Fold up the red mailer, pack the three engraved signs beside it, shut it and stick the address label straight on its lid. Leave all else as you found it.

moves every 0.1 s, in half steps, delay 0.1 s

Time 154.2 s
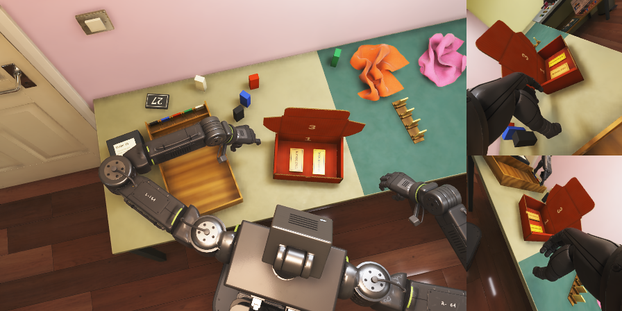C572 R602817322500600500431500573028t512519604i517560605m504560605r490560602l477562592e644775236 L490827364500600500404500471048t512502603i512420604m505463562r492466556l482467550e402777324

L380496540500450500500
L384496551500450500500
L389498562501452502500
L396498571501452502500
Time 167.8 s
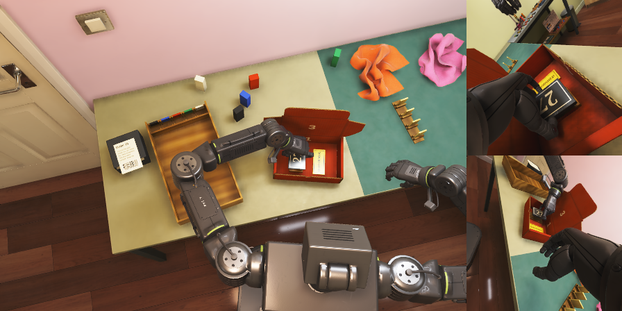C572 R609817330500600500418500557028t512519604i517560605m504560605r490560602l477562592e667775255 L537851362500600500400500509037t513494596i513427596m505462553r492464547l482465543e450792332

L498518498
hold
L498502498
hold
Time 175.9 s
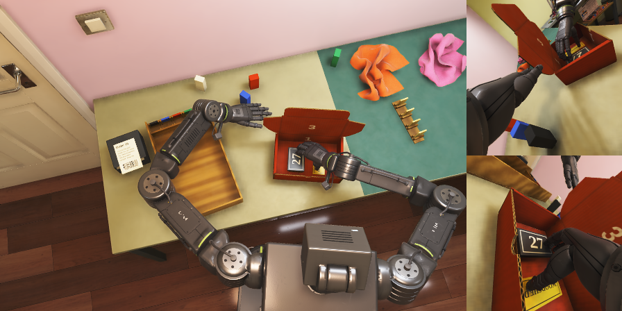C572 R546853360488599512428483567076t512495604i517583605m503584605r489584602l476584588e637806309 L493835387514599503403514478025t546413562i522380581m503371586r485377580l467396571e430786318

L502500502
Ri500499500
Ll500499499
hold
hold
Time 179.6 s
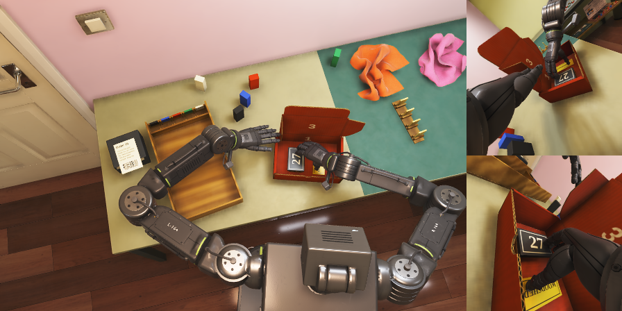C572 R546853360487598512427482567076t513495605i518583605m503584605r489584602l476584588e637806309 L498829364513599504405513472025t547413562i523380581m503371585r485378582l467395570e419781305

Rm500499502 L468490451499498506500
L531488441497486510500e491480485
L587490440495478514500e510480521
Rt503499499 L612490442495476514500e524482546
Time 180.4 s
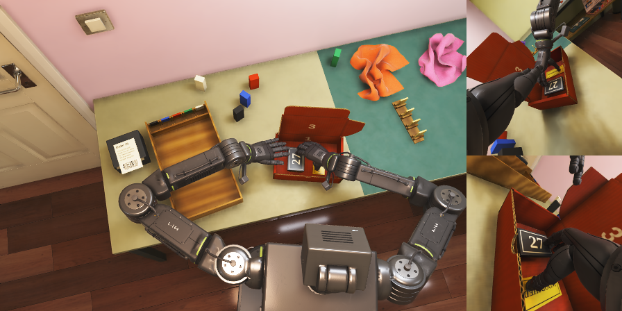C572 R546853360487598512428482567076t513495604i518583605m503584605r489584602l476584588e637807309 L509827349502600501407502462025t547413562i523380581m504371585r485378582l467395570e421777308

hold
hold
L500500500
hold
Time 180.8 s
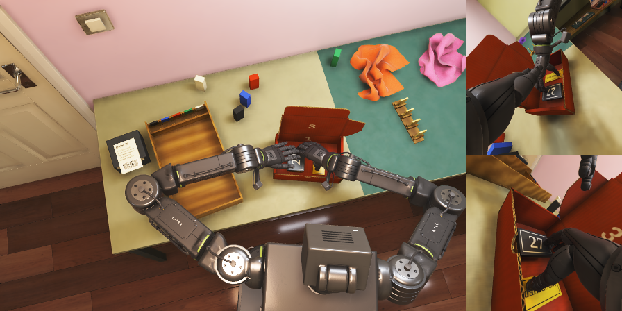C572 R546853360487598512428482567076t513495604i518583605m504584605r489584602l476584588e637807309 L515826346500600500409500458025t547413562i523380581m504371585r485378582l467395570e424777312

Lt503502501i499501502
Rt502499501 Lt516516510i498508509m500505506r500502502
Lt518540526i497519517m500518514r501509509l501503503
Lt499563537i496526519m500526517r503516513l504507508
Rt502499500m500498501 Lt463575533i497519512m500532513r503523515l508513513
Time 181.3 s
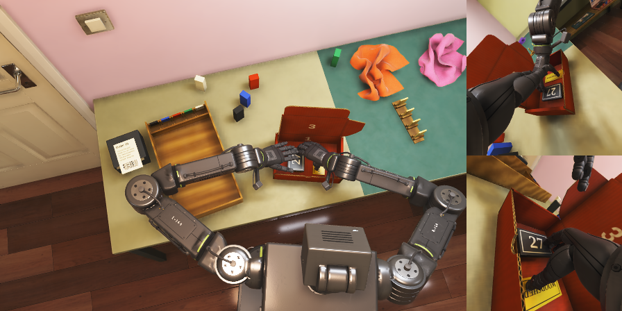C572 R546853360487598512428482567076t513495605i518583605m503584605r489584602l476584588e637807309 L515826346500600500409500458032t561428572i521388590m504378592r486381585l467396571e424777312

Lt451561517i498514507r503517510l508514512
Lt465536503r502515507l505509507
Rt502499499 Lt485517497l502505503
Lt492506498l501501501
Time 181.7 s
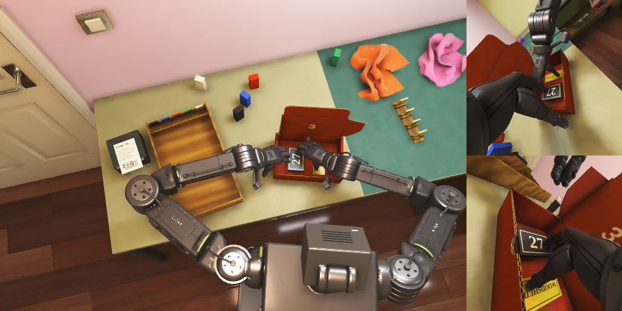C572 R546853360487598512428482567076t513495605i518583605m503584605r489584602l476584588e637807309 L515826346500600500409500458081t520505605i518409604m504409605r489404600l475411585e424777312

R502498498 Lt495502499
R502456498
R508414495
R517378491t499500500
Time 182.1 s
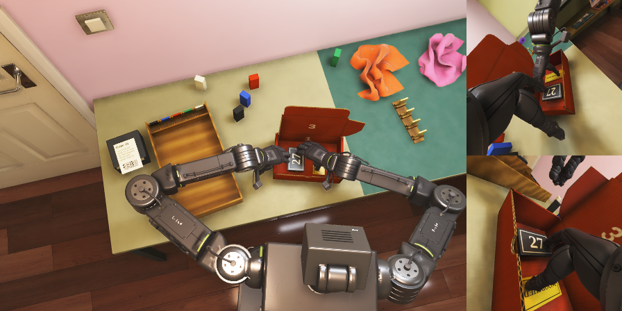C572 R547852360488599511428483567076t514495604i518583605m503583606r489584602l476584588e637806309 L515826346500600500409500458081t513510603i518411604m504410605r490409602l476413586e424777312

R540384479m500501499e545430488
R571410466e567434458
R599440456500496498500
R616460448498486496500
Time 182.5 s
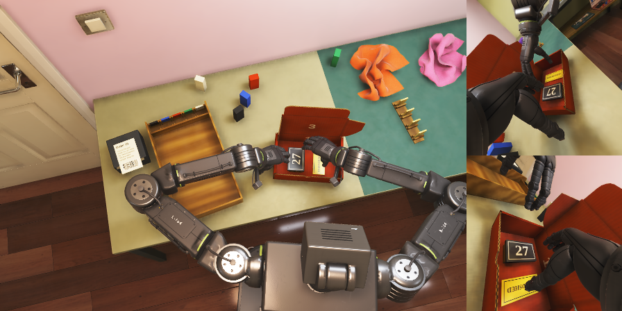C572 R552834357488599511428483567076t513494604i518583605m503583605r489584602l476584588e643796308 L515826346500600500409500458081t513510603i518411604m504410605r490409602l476412586e423776312

R624470445495476492500
R626474447493470491500
R627476457493466491500
R630480473493464491500
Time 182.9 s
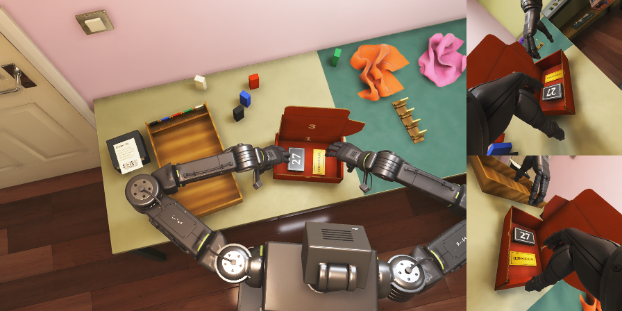C572 R571829349490599509421487560076t513494604i518583605m503583605r489584602l476584588e657787292 L515826346500600500409500458081t513510603i518411604m504410605r490409602l476412586e423776312

R632484491493464491500
R633488509493464489500
R634492521493464489500
R635492527493462489500
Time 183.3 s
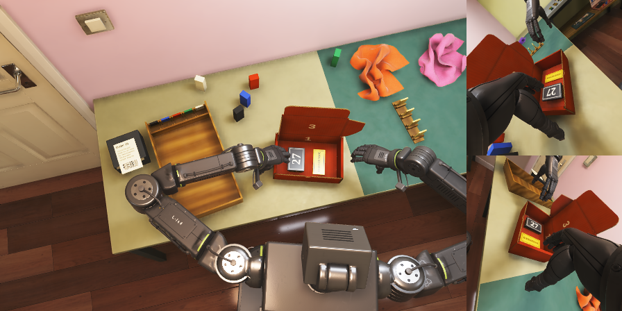C572 R592826346495600504410493543076t513494604i518583605m503583605r489584602l476584588e663782279 L515826346500600500409500458081t513510603i518411604m504410605r490409602l476412586e424776312

R612494523495468492500
R571494512498480494500
hold
hold
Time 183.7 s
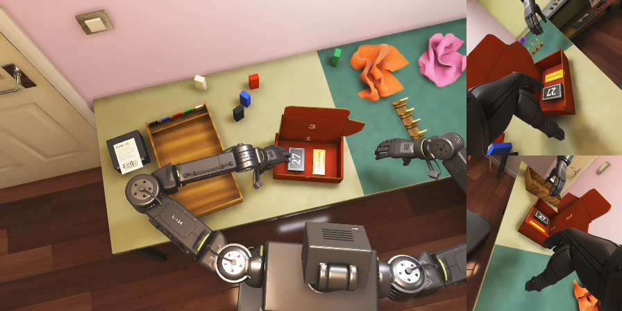C572 R611825350499600500404499526076t513494604i518583605m503583605r489584602l476584588e663782278 L515826346500600500409500458081t513510603i518411604m504410605r490409602l476412586e424776312

hold
hold
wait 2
Rl501498501
Rt509504502i500505499m500502500
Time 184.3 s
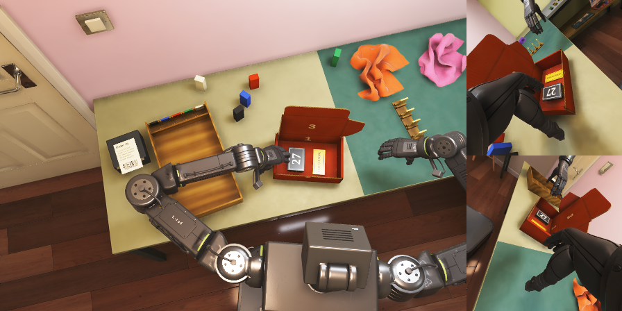C572 R612825350500600500403500526076t513494604i518583605m503583605r489584602l476584588e663782278 L515826346500600500409500458081t513510603i518411604m504410605r490409602l476412586e424776312

Rt533525499i501512496m500511499r500505499l500499501
Rt547549486i503527486m500528493r499515496l497506497
Rt537567469i504528482m500536487r497529486l493513491
Rt504568461i503523482m500528486r497526486l491519484
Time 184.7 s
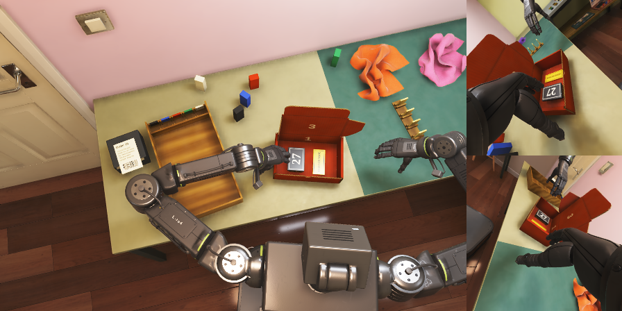C572 R612825350500600500403500526064t556527599i520604597m503604602r489595600l475585587e663782278 L515826346500600500409500458081t513510603i518411604m504410605r490409602l476412586e424776312

Rt487547471m500514490r497520486l493515487
Rt483524485m500507493r498510491l496508492
Rt492507496i500502497m500505495l498503497
Rt494503500i500502497l499500499
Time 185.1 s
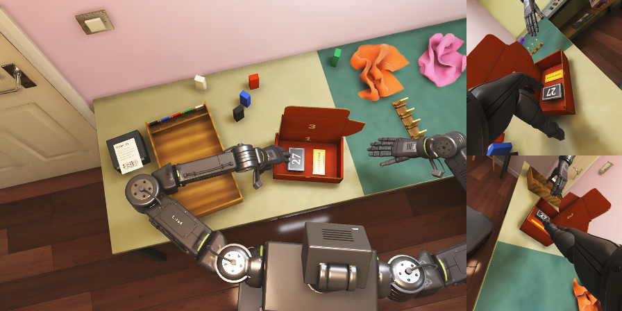C572 R612825350500600500403500526025t551585563i522620582m503626588r485620584l467601574e663782278 L515826346500600500409500458081t513510603i518411604m504410605r490409602l476412586e424776312

Rt497502500i500502498r500501499l500500499
Ri500501499l500499500 Lt500498501i500502501m500501500r500501500
R506510505500502502500t499501499i500501498l499503496 L521504508498496502500t500495501i500506501m500505500r500505500l500503502
R515528517501504506500t500500499i500501498 L556510523495492506500t500495501
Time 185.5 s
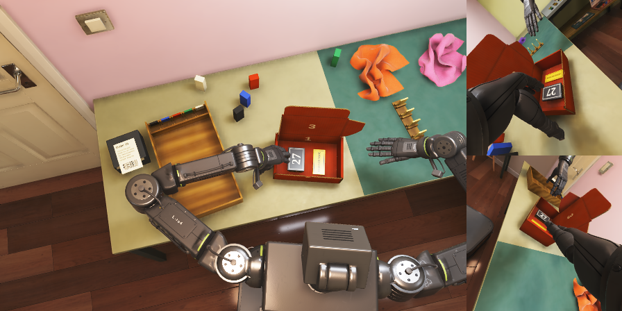C572 R612825350500600500403500526025t547587563i522621581m503629586r485622582l467599576e663782278 L515826346500600500409500458081t513510603i518412605m504411605r490410602l476412586e424776312

R521542530503508508500 L588514539493488513500m500505500r500504500l500503502
R524546542503510510500i500501499 L606516547493486515500t500494501i500502501m500501500
R518538551505510512500l500502497e490512525 L613520549493484515500t500499500i500499500m500501500
R509526555505510512500 L610522545493484513500t500501500
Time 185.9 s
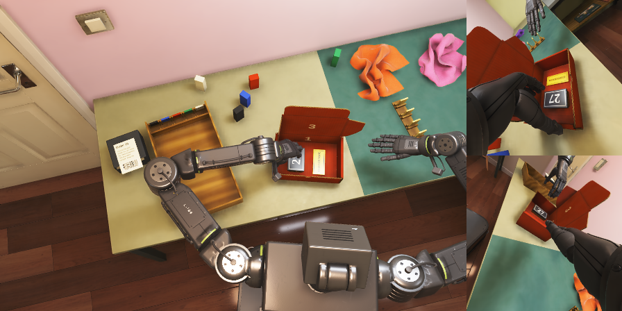C572 R615831356495600501405495530025t547587562i522620582m503629586r485622582l467601574e663784280 L528829352493600496412492453074t513503605i517417606m504416605r490415602l476416588e435777324

R501516560505510512500i501502498 L598540538495486512500i500499500
R495510565505512510500 L577566530495488510500e600522548
R494508567505510508500 L554592520
R490504567 L533608511i500501500
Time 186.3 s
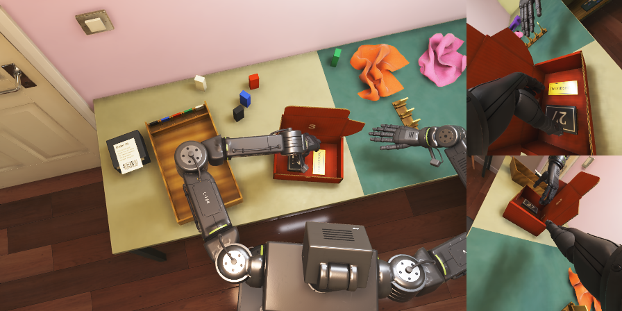C572 R616834366489599504407488535025t547587562i523621581m503629586r485622582l467601574e660786286 L543836359487599491417484447077t513505604i517416606m504416605r490415602l476416588e454779336

R477502560 L516600505502498500500
R462500551502502502500 L506578499
R447500535 L500554498
R437500519l500499501 L498540498
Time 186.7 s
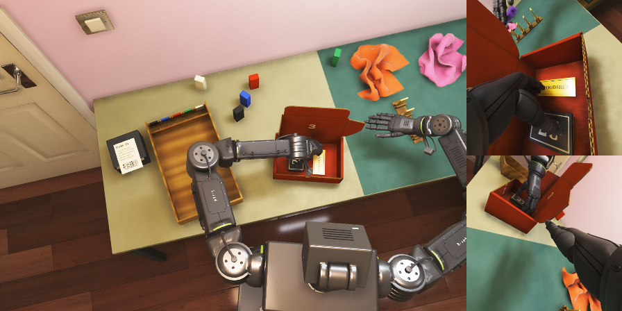C572 R612835376487599505408486537025t547587562i523621581m503629586r485622582l467602574e655789294 L547851360486599490418483446077t513505604i517417606m504416605r490415602l476416588e461787338

R446498507l499502498 L498528498
R464498501e491494515
Re495494510 Lt500499500m500499501
Rl500500499
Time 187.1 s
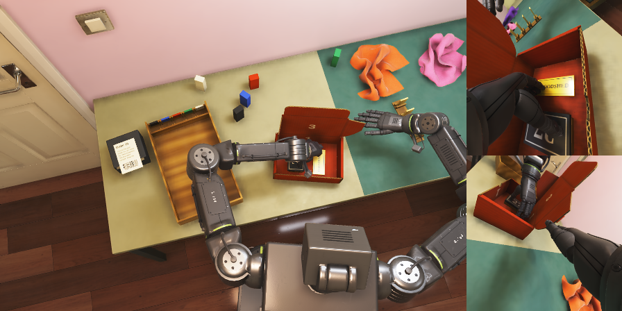C572 R604835377487599505408486537025t547587562i523621581m503629586r485622582l466603572e653789298 L547853360488599492417485445077t513506604i517417606m503417604r490415602l476416588e461789338

Rl500500499 Lt500498500
Rl501500500 Lt500497501
Rl500499500 Li501499499m500498501
Rl500502498 Lt500496501m500498502
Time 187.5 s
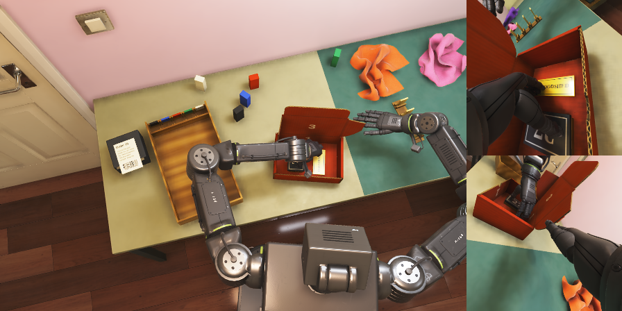C572 R604835378487599505408486537025t547587562i523621581m503629586r485622582l467601574e653789299 L547854360488599492417486446077t512507604i517417606m503418604r490415602l476416588e461789337

Lm500497502
R500500502
Rl500500499 Lt500495501
Rl500500499 Lm500496502
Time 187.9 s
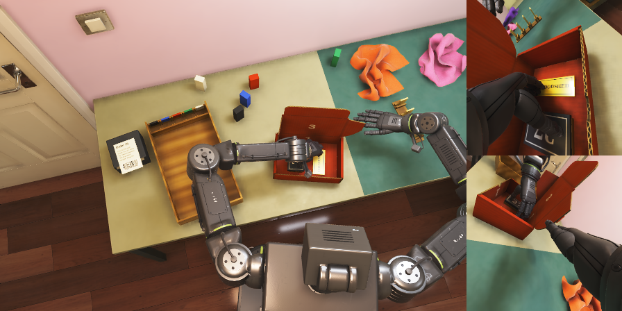C572 R604835378487599506408486537025t547587562i523621581m503629586r485622582l467603572e653789299 L547853360488599493417486445077t512507604i518416605m503418605r490415602l476416588e461789337

R498498500
Lt500495501m499495502
Li499500501
R500498496500498500500 Lt500494502
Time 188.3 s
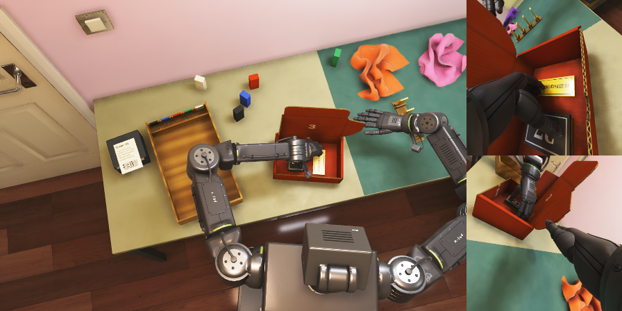C572 R604835378487599506408486537025t547587562i523621581m503629586r485622582l467603571e652789299 L547853360488599493417486445077t512506604i518416605m503418605r490415602l476416588e461789337

R500494476500490500500
R498488452500482500500 Li500501500m500494502
R490482435 Lt501494501
R482480427i500500499 Lm500493501
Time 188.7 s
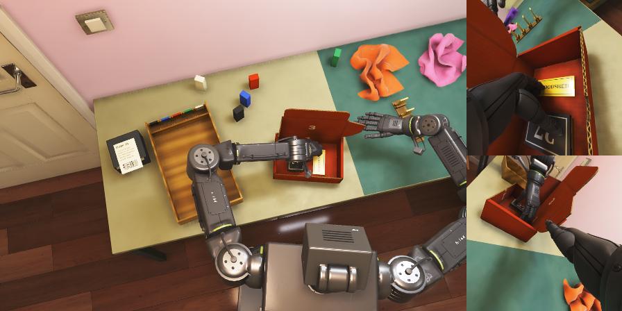C572 R604834373486599505406486532025t547587562i522621581m503629586r485622582l467603571e654789297 L547853360488599493417486446076t512506605i517417606m503418606r490415602l476416588e461789337

R472482428498500500500i500499500
R466482431498508500500
R456484435498518500500 Lm499493501
R449484440500528500500
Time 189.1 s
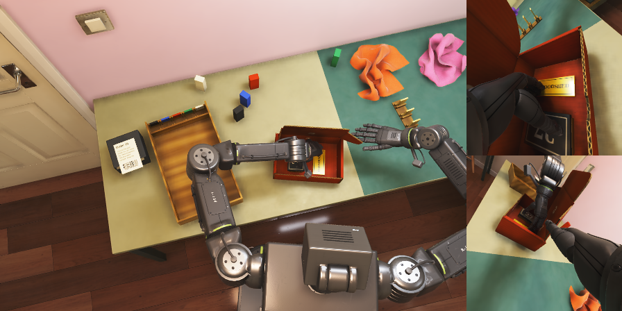C572 R600831362487599505407486533023t547587562i517617586m503629586r485622582l467603571e658787289 L547853360488599493417486445076t513506604i517417605m504418605r490415602l476416588e461789337

R437488449500538500500i506504495 Lt501494501m499492501
R430490460500544500500i507505494 Lt501493500m499492500
R424496474500546502500i508505493m501500500 Lm499491500
R423498489500548502500i506504494m503500500 Lm500491500
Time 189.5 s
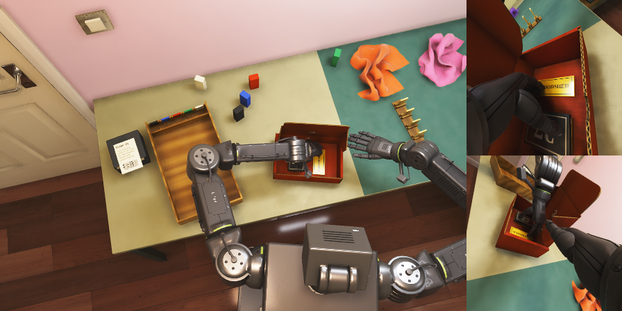C572 R591829354489599507416487553023t547587562i521618584m498627587r485622582l467603571e662784283 L547853360488599493417486446075t512505604i517417605m503417605r490415602l476416588e461789337

R422502503500548500500i501503496e482504544 Lt501494501
R429502516500548500500m505503496
R434502524500548500500i498502497m505502497
R442502531502548500500i499501498m506503496
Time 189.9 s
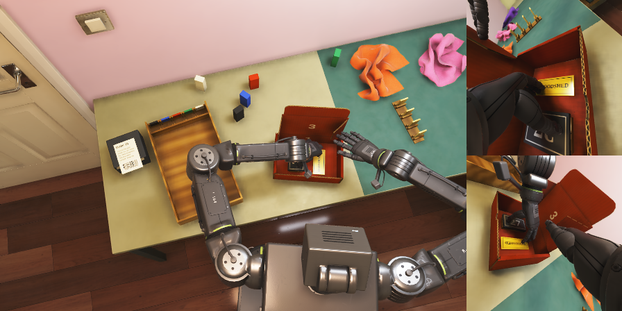C572 R580829354491599510434487574023t547587562i523619583m501626588r485622582l467603571e659785287 L547853360488599493417486445075t513504604i517417605m503417605r490415602l476416588e461789337

R455500534502538500500 Lt500495502
R471500533502526500500i500502497
R489500513502508500500
R503500492500494500500 Lm500491501
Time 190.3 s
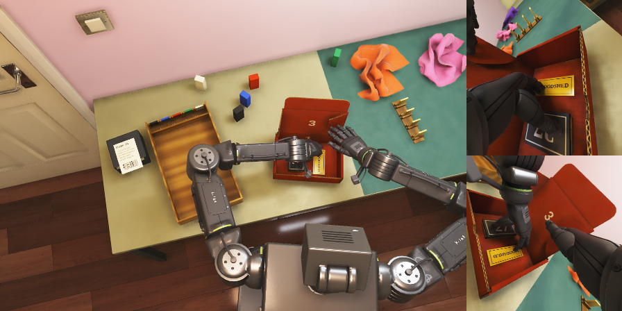C572 R573830359493599512450486586024t547587562i522619584m507628586r485621583l467603571e654788297 L547853360488599492417486445075t513504605i517417605m503417605r490415602l476416588e461789337

R522500480500480500500r500501499
R534500477500468500500m499502498 Lt500496501
R546498478500460500500
R550498480500456500500m498502499
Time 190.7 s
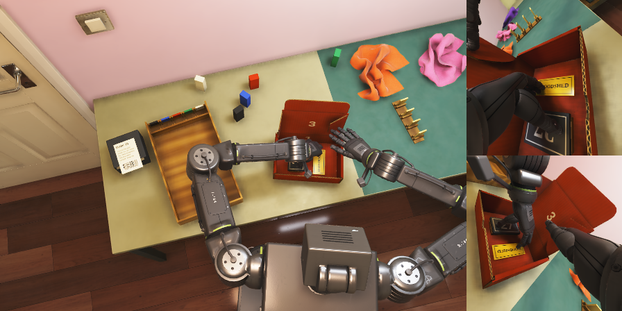C572 R576830356492599511441486579024t547587562i522619584m507629585r485622582l467603571e656787293 L547853360488599493417486445075t513504605i517417605m503417605r490415602l476416588e461789337

R555496483500456500500m497501499
R557496491500456500500m497501499 Lt500497500
R560498501498458500500m497502498 Lm499490500
R563500513498458500500m498501499
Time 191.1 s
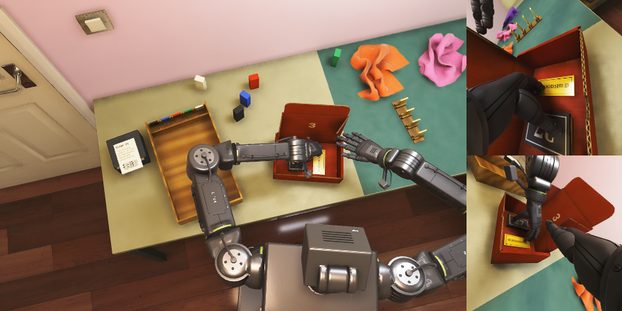C572 R585829353490599509423486562025t547587562i522619583m504630584r485622582l467603571e661784285 L547853360488599493417486445075t513504605i517417605m503417606r490415602l476416588e461789337

R562502523498458502500
R564502521500460502500m500498502
R571498490500472502500m501499501
R577482461
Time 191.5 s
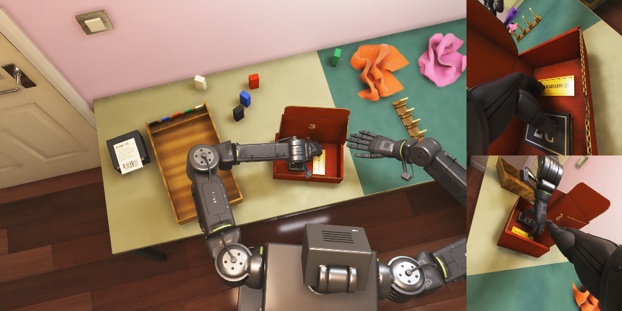C572 R595829356487599506411486543024t547587562i522619583m503628587r485622582l467603571e661784283 L547853360488599493417486445075t513505604i517417605m503417605r490415602l476416588e461789337

R561444457500500498500m501500500
R534404473500510498500m500499500 Lm499490500
R509374491496522496500 Lm500490499
R496364500494534495500m500499500e503460494 Le506504501
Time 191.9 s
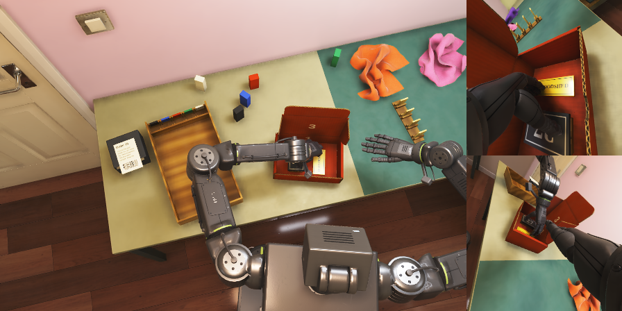C572 R604820350487599506411486542023t547587562i522619583m504625590r485622582l467603571e664781274 L547853360488599493417486445075t512505604i517417605m503417605r490415602l476416588e461789337

R478366506494542495500m500504495 Lt501497501m500490499
R457378514494546495500
R422412525494546495500 Lm500489500
R395444535494546495500
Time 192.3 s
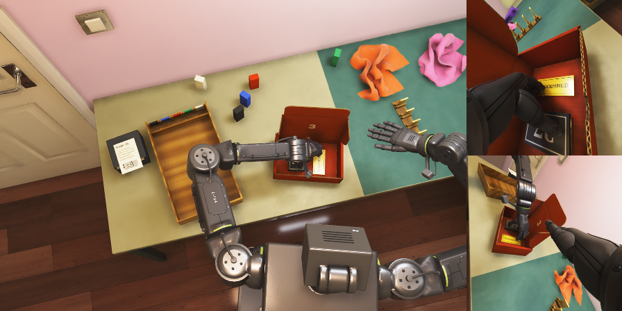C572 R601799351492600505422491562023t547587562i522619583m504626590r485622582l467603571e664775276 L547853360487599492418485445076t512505605i517417605m503416604r490415602l476416588e461789338

R373472543496546494500
R365484544496546496500e434466624
R361490544496546496500e420456625
R361492544496546496500e404438621 Lm500489501
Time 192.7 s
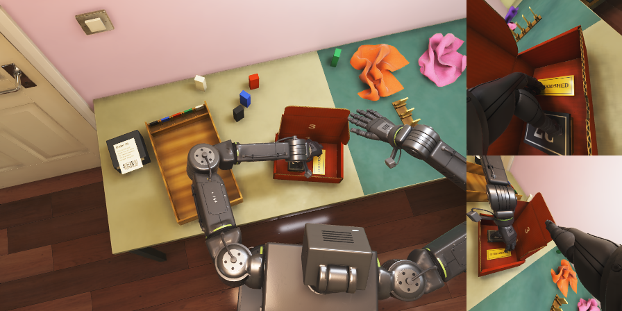C572 R581793358496600503440496580023t547587562i522620583m504626589r485622582l467603571e657770293 L547853360487599492418485445076t513505605i517417605m504416604r490415602l476416588e462789338

R361492544496546494500e387418612
R371496539496544494500e383406590
R410512522498530496500e414424553 Lt500498500m499489500
R452526498e456458522
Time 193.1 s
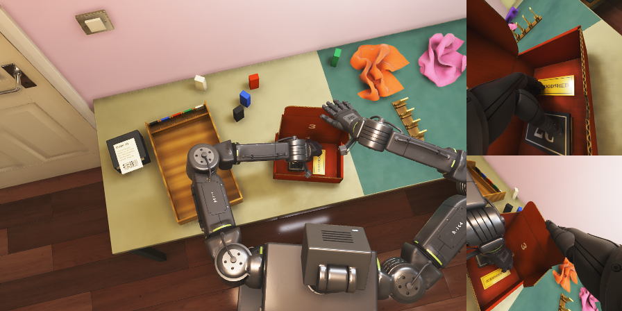C572 R560792364500600500462500593023t547587562i522620583m504626589r485622582l467603571e640758311 L547853360488599493417486445075t513504605i517417605m504416605r490415602l476416588e461789338

R486528471e494482499
R496520450m500499500e507482487
R497516438i500501499m500501498e510476481 Lm499490500
R494524434m500502497e511480483
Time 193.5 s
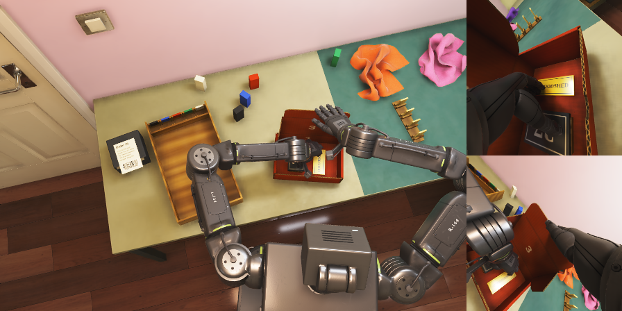C572 R556795360500600501466499594024t547587562i523621581m504626589r485622582l467603571e636752313 L547853360488599493417486445076t513505604i517417605m503416605r490415602l476416588e461789338

R495534436i500500499
R497546442i500500499m501502497
R506556453i500499501m501501498 Lt500499501
R513568467i500498502m502500499
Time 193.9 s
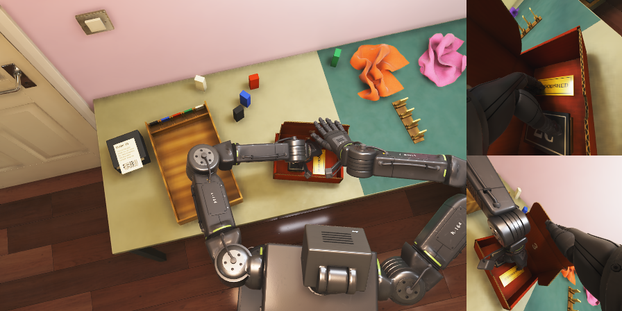C572 R555798349499600504466496594028t547587562i522624577m503631583r485622582l467603571e637749311 L547853360488599493417486445076t512504604i517417605m503416605r490415602l476416588e461789338

R515578489490500497500i500497503m502499501
R513588511m500497502 Lt501500500
R511580531i498497503m498497502 Lm501492500
R509566535i497498501m497497502r500499501 Lt501500500
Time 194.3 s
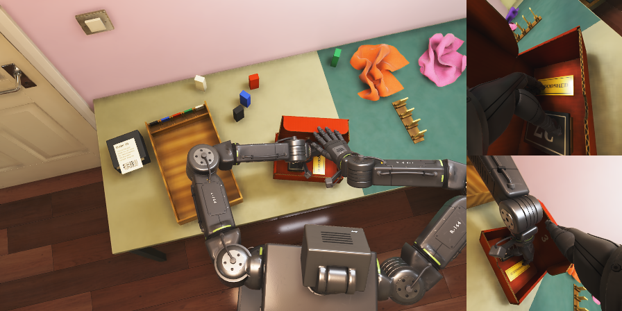C572 R556809347499600503466496594027t547587562i525620582m506632581r485623580l467603571e639755311 L547853360488599493417486445076t512504605i517417605m503416605r490415602l476416588e461789338

R508546527i497500499m497497502
Ri499502497m496498501r499499501 Lt501499500
Ri501503497m495498501r499499501
Rm495498500 Lm499491500
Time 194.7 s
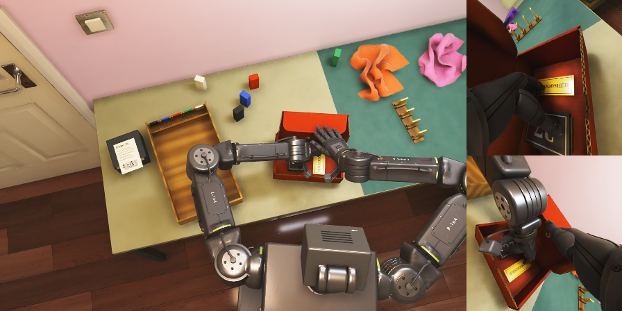C572 R557815351500600502465498594025t547587562i521618585m507631583r486622581l467603571e639759313 L547853360488599493417486445076t513505605i517417605m504416605r490415602l476416588e461789338

Rm494499499r499499501 Lt500499500
Ri500502497m494500497
R503512514i500502497m495498501e494498504
R505524532r499498502 Lt500499500
